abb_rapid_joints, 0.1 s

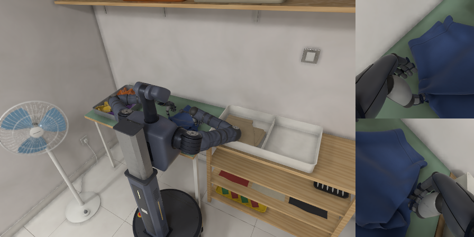R joints 67 25 -81 109 36 -80 71, 518 4 801, 1 4 -100, 97 23 2, 0, tips 16 38 123, 20 53 125, 4 52 125, -13 47 122, -28 49 109. L joints 76 64 -84 121 49 -64 62, 518 234 833, 2 -4 -100, -100 8 -2, 52, tips 15 -14 124, 21 -81 125, 4 -80 125, -13 -81 122, -28 -83 109. Torso joints 582. Base. Camera -640 -687 1880, 64 48 -60, 54 -84 -9
T_ROB_R: MoveAbsJ [67.3,24.8,-80.6,109.3,35.6,-80.4,70.5], vmax, fine, tool0;
T_ROB_R: g_MoveTo 0.0;
T_ROB_R: Set_thumb [15.7,38.4,123.5];
T_ROB_R: Set_index [20.4,53.0,125.4];
T_ROB_R: Set_middle [4.0,51.6,125.2];
T_ROB_R: Set_ring [-12.7,47.2,122.0];
T_ROB_R: Set_little [-27.7,49.0,109.3];
T_ROB_L: MoveAbsJ [75.7,64.1,-84.5,121.4,48.7,-63.9,61.9], vmax, fine, tool0;
T_ROB_L: g_MoveTo 51.6;
T_ROB_L: Set_thumb [14.6,-13.5,124.5];
T_ROB_L: Set_index [21.1,-80.5,125.2];
T_ROB_L: Set_middle [3.6,-79.8,125.3];
T_ROB_L: Set_ring [-12.7,-80.7,122.0];
T_ROB_L: Set_little [-27.6,-82.8,108.9];
Set_torso [582.3];
Set_base [0.0,0.0,0.0];

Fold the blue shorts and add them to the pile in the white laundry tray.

T_ROB_R: Set_thumb [16.7,49.4,119.5];
T_ROB_R: Set_index [20.0,46.6,123.1];
T_ROB_R: Set_middle [4.0,48.4,123.8];
T_ROB_R: Set_ring [-12.7,47.1,122.0];
T_ROB_R: Set_little [-27.6,48.9,109.3];
T_ROB_L: MoveAbsJ [75.5,64.2,-84.5,121.9,48.4,-64.7,62.4], vmax, fine, tool0;
T_ROB_L: g_MoveTo 51.2;
T_ROB_L: Set_thumb [14.7,-13.5,124.5];
T_ROB_L: Set_index [21.1,-80.6,125.2];
T_ROB_L: Set_middle [3.7,-79.9,125.3];
T_ROB_L: Set_ring [-12.7,-80.8,122.0];
T_ROB_L: Set_little [-27.5,-82.9,108.8];
